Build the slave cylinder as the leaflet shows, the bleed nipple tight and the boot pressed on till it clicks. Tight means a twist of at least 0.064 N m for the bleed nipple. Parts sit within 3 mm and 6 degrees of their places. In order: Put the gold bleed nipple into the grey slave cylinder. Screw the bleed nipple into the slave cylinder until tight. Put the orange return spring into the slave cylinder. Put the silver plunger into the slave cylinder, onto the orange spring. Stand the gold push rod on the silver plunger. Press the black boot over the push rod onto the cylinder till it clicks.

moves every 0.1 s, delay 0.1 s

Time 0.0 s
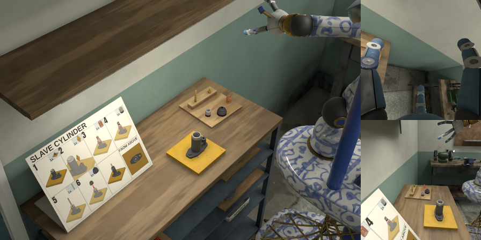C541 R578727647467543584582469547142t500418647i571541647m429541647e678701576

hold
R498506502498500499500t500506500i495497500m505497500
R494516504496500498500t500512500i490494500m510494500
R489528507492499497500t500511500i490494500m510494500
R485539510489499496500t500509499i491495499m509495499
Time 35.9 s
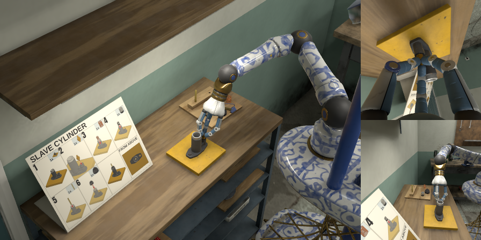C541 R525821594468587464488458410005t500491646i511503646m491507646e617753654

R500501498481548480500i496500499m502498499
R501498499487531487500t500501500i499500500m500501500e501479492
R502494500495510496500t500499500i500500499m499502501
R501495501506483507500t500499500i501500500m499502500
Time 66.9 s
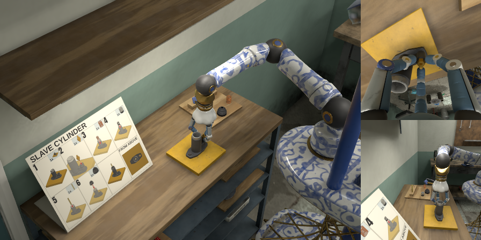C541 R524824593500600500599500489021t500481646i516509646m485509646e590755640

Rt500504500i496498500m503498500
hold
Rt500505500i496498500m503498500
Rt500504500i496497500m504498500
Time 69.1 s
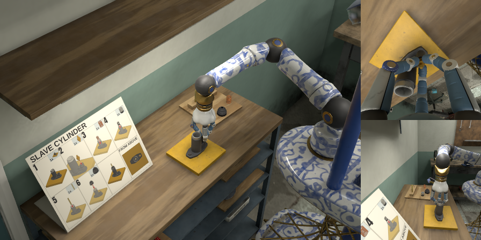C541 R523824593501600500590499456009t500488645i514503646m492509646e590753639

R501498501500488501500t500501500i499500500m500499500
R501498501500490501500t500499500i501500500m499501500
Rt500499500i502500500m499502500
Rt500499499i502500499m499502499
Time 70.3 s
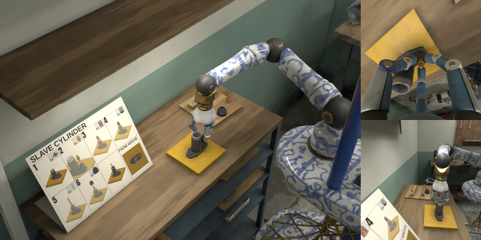C541 R523823593500600500598500479020t500483646i517508647m485510647e590755640

R501500500500491500500
Ri500501500m499499500
R500500500
Rt500502500i497499500m502498500
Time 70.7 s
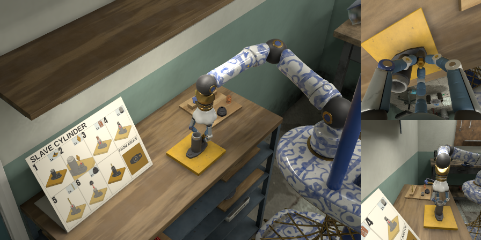C541 R524823593500600500599500489020t500482646i516509647m485510647e590755641

Rt500504500i495498500m504497500
Rt500504500i495497500m505498500
Rt500504500i495497500m505497500
Rt500504500i499499500m505497500
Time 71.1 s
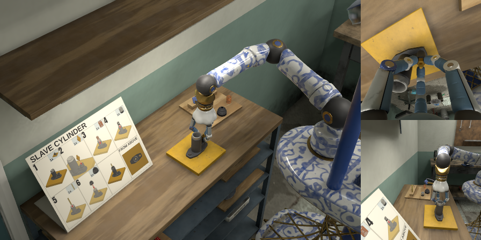C541 R524824593500600500599500489013t500485646i513508647m488507647e590755640

Rt500505497i491495495m508495495
Rt500518490i476486483m523487483
Rt500525484i468481473m530483473
R500499500500502500500t500524485i469482474m529483475
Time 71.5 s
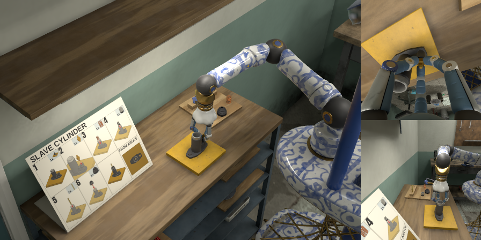C541 R524824593500600500599500489009t500487646i511507647m490506646e590755640

R500499501500511500500t500523485
R500499501500522500500
R500499502500528500500t500524484i467482472m531482473e502495500
R501499502500527500500t500527481i463481466m533479468
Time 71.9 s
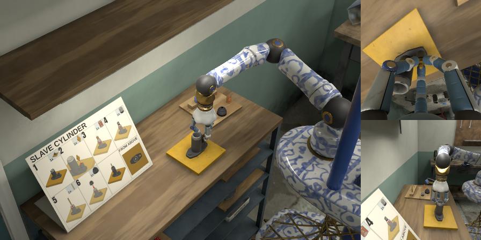C541 R524824593500600500595500470008t500488646i512505647m491507646e590754640

R501499503500518500500t500530478i459481461m535476463
Rt500531477i457482458m535474461
Rm533474463
Rm532474463
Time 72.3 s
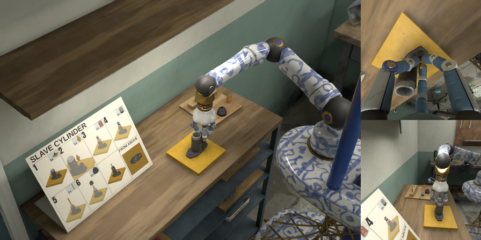C541 R523824593501600500587500451008t500488645i514503647m494508645e590753639

Rt500524484i463486471m526479474
R501499502499494501500t500509495i486495492m510492493
R501498501499488501500t500499500i501500500m500501500
R501498501500490500500t500499500i501500500m499501500
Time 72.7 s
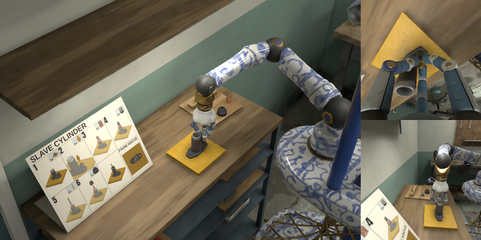C541 R523824593500600500589500454008t500488646i514504647m493508646e590753640

Rt500499500i502500500m499501500
Rt500498499i502500499
Rt500497500i503501500m499501499
Rt500497500
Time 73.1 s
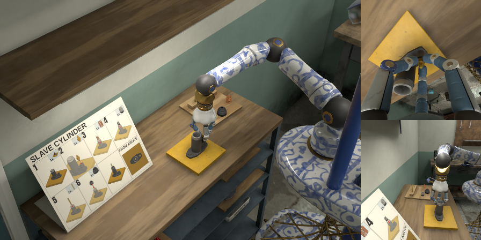C541 R524823593500600500592500461014t500485646i515504647m490510647e590753640

R500500500t500499500m499501499
R500498500t500501500i501501500
R501489501t500501500i500502500m497500500
R503478503t500500501i499503500m496499501e506493502
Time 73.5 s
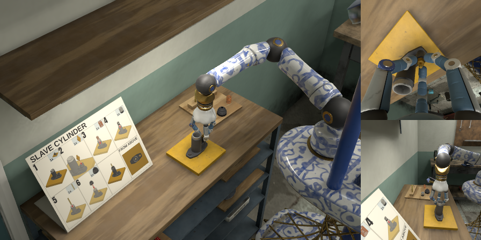C541 R524822593500600500592500461018t500484646i518506647m489511645e591752640

R509471511t500499501m496499501
R516470520500500501500t500496501i501503500m495500501
R520476525502499506500t500491500i506505500m491504501
R522484526504498512500t500490500i507506500m491504500e545489520
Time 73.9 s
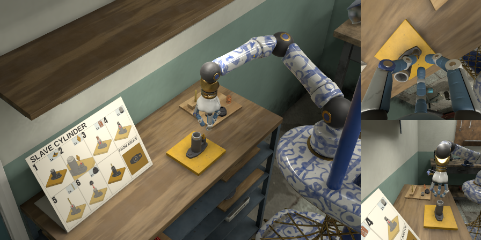C541 R529810600497600501592504462026t500479647i518510647m482511647e600746644

R525491528506498516500e554493522
R528494532506498517500e562496521
R531497536506497517500e569501519
R533500539507497517500e574509516
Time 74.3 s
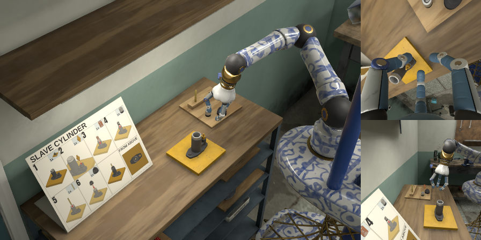C541 R538808612476597508590525466039t500472647i524514647m476514646e618744651

R535502542507498518500e579517511
R536503543506498518500e584526505
R536504543506498517500e587533498
R535505542507498517500e583538488
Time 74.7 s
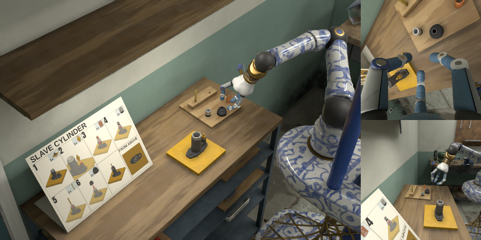C541 R551808629451586514582551472039t500472647i524514647m476514646e651751656

R532506540507498517500e578543480
R528507537507497518500e569549473
R523509534507498518500e560550469
R519511530507498517500e546548467
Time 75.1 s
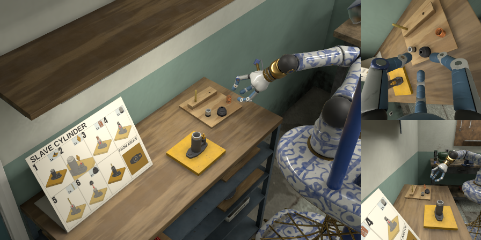C541 R562810645431570518567572481039t500472647i524514647m476514646e683769649

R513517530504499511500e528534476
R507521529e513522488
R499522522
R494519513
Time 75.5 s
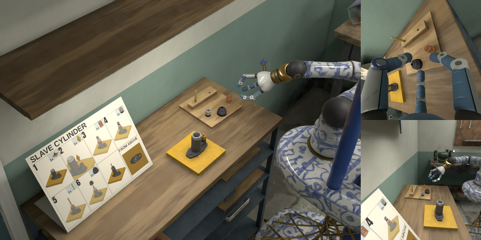C541 R566818658422559519557581485039t500472647i524514647m476514646e696785640

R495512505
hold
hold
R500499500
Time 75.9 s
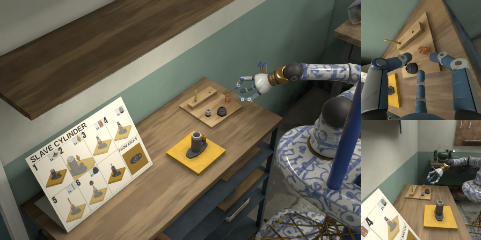C541 R564821659422559520557581485039t500472647i524514647m476514646e695787641

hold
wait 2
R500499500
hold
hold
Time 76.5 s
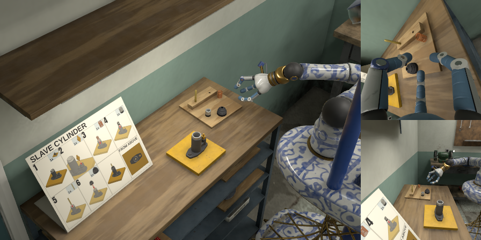C541 R564821659422559520557580485039t500472647i524514647m476514646e695787641

hold
R497493501501501500500
R494487502501503500500
R491490502500508500500
R489497502500513501500
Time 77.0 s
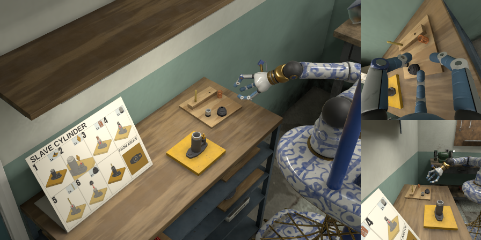C541 R563819660422559522557581485039t500472647i524514647m476514646e694786642

R487502502501516501500e476527513
R486505502501517501500e470525515
R486506503501518501500e468515517
R486506504501517501500e467503518
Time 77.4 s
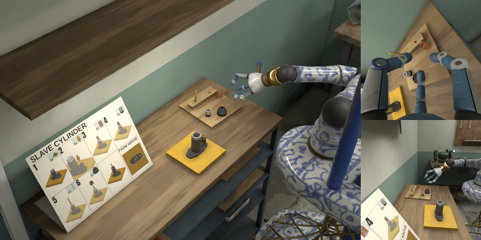C541 R558818661427558537551582474039t500472647i524514647m476514646e684794647

R486507505501511501500e473502513
R487508506
R492506504
hold
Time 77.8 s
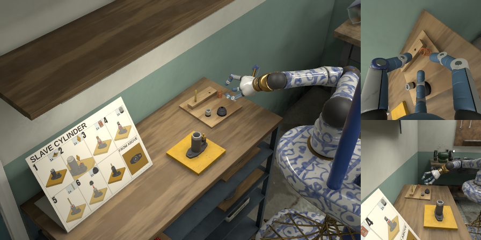C541 R553821664433556549545583467039t500472647i524514647m476514646e674795652

hold
hold
R494505506e496492504
R487510512e491485508
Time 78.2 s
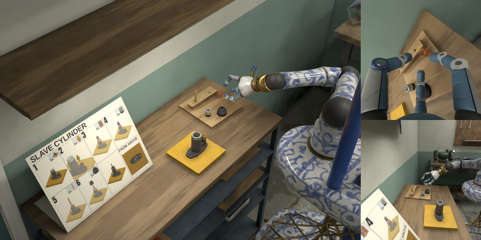C541 R552822664433556549545583467039t500472647i524514647m476514646e673796653

R483513515e485493507
R482514514500499500500
R486513511
R490509508
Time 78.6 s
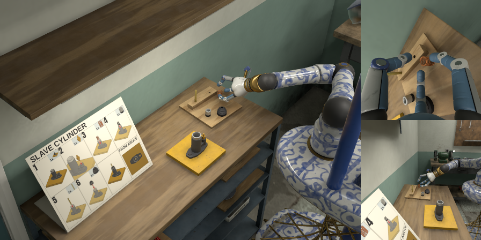C541 R545827670433556549545583467039t500472647i524514647m476514646e668793655

R495504504
hold
hold
Rt500503500i497498500m502499500
Rt500505500i495497500m507496500
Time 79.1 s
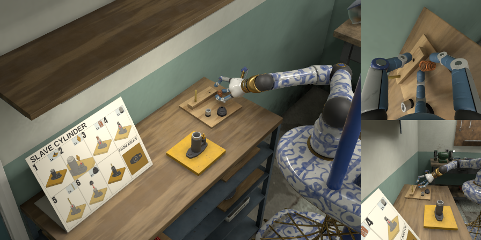C541 R543829671433556549545583467039t500472647i524514647m476514646e665794656

Rt500505500i495497500m506497501
Rt500505500i495497500m504498500
Rt500505500i496497500m504498500
Rt500503499i496497498m504498498
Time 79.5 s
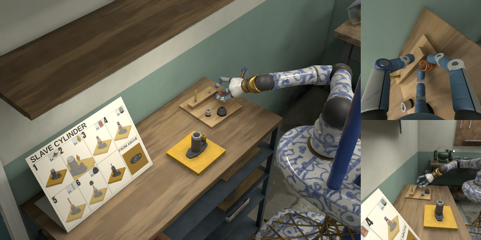C541 R543829671433556549545583467027t500479647i518511647m481511647e665794656

Rt500504498i492496496m508495496
Rt500504498i492496496m509495496
Rt500503498
Rm508498497
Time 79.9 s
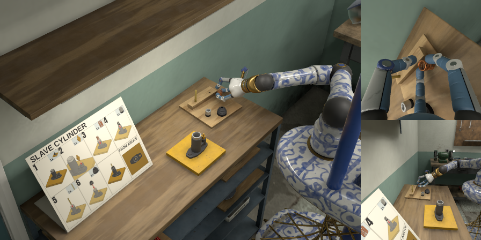C541 R543829671433556549545583467020t500483645i517508646m483507646e665794656

hold
Ri492498497
hold
R500498500
R500489500
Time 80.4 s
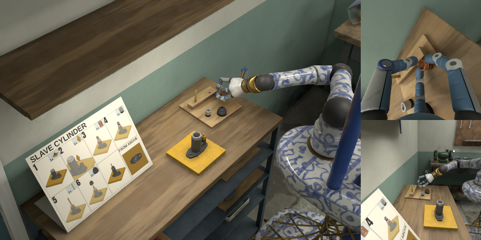C541 R543829671433556549545583467018t500485644i517507646m483506646e665794656

R499477499
R498464495
R496455489e493472506
R493453480500499500500e487473506
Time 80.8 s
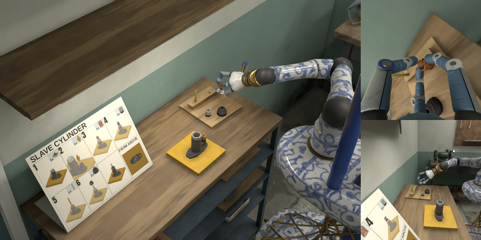C541 R542818670433556549545583467018t500485644i517507646m483506646e665788657

R490457472500497500500
R487466463500493500500
R485474457500490500500
R483483453500488500500e480490504
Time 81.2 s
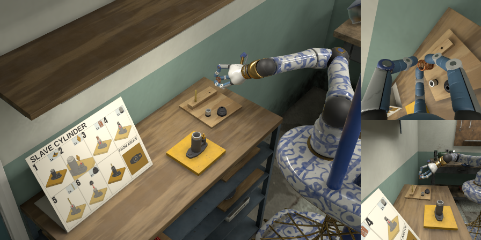C541 R538801654429556543548583471018t500485644i517507646m483506646e657775660

R483490451499488500500e478495504
R483495450499489500500e474496504
R483498449500490500500e468495503
R482499449500490501500e464496501
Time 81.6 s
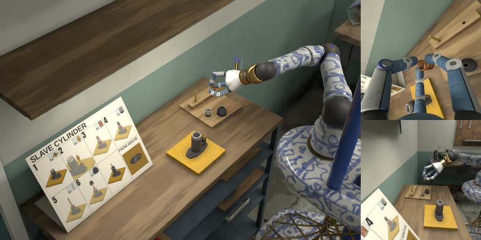C541 R532798636424556533552583478018t500485644i517507646m483506646e649773661

R482499449500490500500e463496501
R483499449500490500500e462495499
R483500449500489500500e462496497
R483500449499488500500e463497495
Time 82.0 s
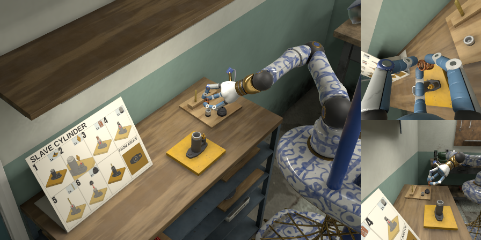C541 R525798614420556522554583486018t500485644i517507646m483506646e633771660

R483500450499488500500e462499493
R484503451500489500500e461500491
R485505454500490500500e462502489
R488506466e469503490
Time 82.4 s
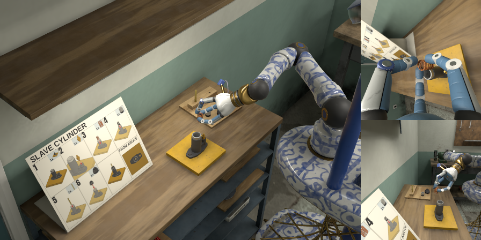C541 R519799593418556509556583495018t500485644i517507646m483506646e617770657

R492507478e478501492
R497505489e489500496
R499502496e497502500
hold
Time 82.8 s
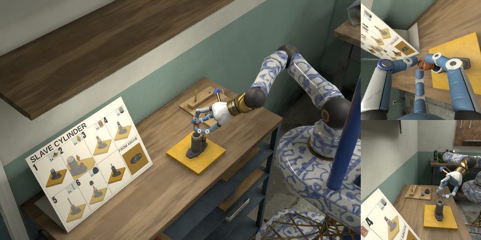C541 R516801585417556506556583496018t500485644i517507646m483506646e607770653

hold
hold
R501506499501500497500
R501513498502500495500
R501516498502500495500
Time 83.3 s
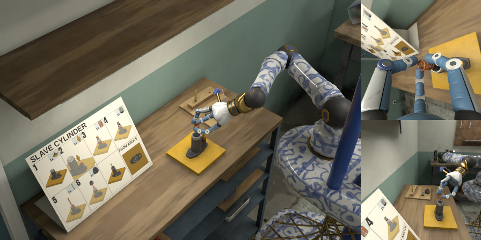C541 R516803585419558506558581497018t500485644i517507646m483506646e605770653

R501514499
R500512500
R500511500
R500506500t500497501i496500498m504501498
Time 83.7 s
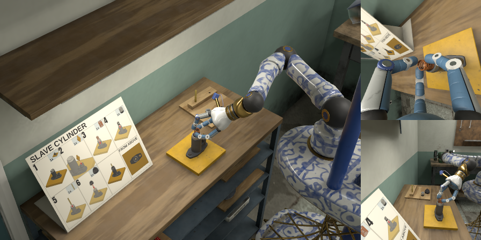C541 R516809584421561507561580498018t500485644i517507646m483506646e604772652

Rt500492502i502504500m497505500
Rt500489503i507507501m493507501
Rt500491502i507506501m493507501
Ri507506501m493507501
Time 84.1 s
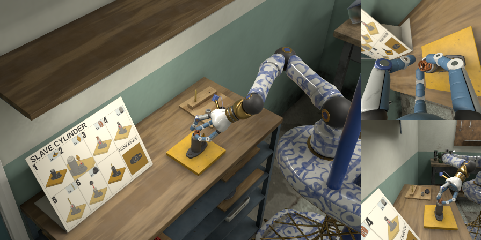C541 R516810584421560507560580498027t500477646i519510646m481509645e604772652

Rm496504501
Ri501501500m499501500
Rm501499500
Ri499499500
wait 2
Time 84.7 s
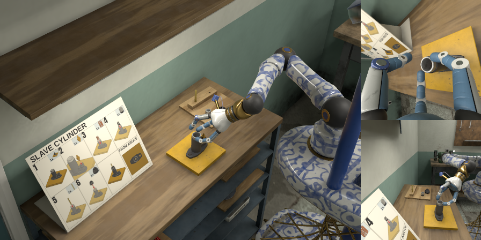C541 R516810584421561507561580498040t500472647i525514647m476514647e604772652

R501490502
R503482507500499500500
R510481521499498500500e531495512
R517487535499496501500t500499500i501500500m499500500e552505518
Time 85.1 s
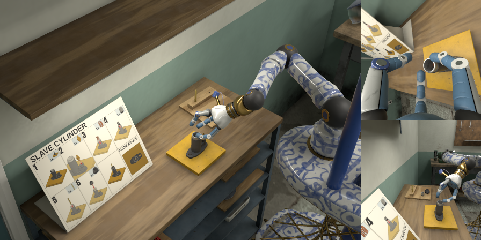C541 R517805586421561506561579499040t500472647i525514647m476514646e606770653

R522495544499493502500
R523502547499491502500t500499500
R524508548499491501500e577512506
R523510548499491501500e572510499
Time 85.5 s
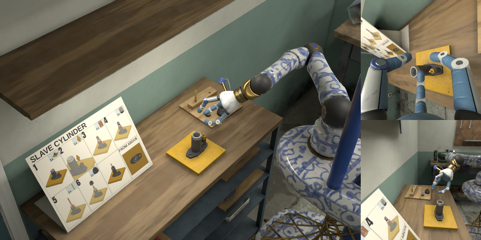C541 R526805604420560498560580503041t500471647i525514647m475514647e632773661

R523511547500492501500e565505494
R522512547500492501500e557500490
R522513547500491501500
R520515547499491502500
